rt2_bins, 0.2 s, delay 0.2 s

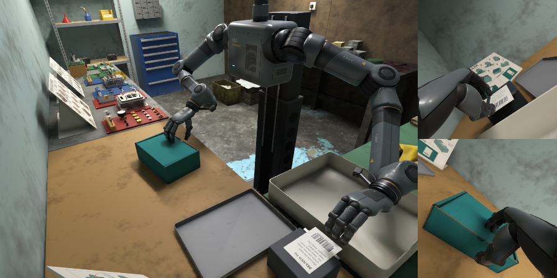R 476 4 86, 26 3 -96, 95 15 26, 59, tips 17 9 124, 27 84 125, 6 85 125, -16 85 121. L 362 671 109, 63 0 -78, -78 0 -63, 18, tips 17 -30 123, 25 -64 124, 6 -66 124, -14 -67 121. Base. Camera 796 857 597, -42 -76 -50, -86 50 -5

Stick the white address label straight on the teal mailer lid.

0 128 128 128 128 128 128 106 128 128 128 128 128 128 128 128 128 128 128 128 128 128 128 128 128 128 195 128 128 128 128 128 128 128 128 128 128 128 128 128 128 128
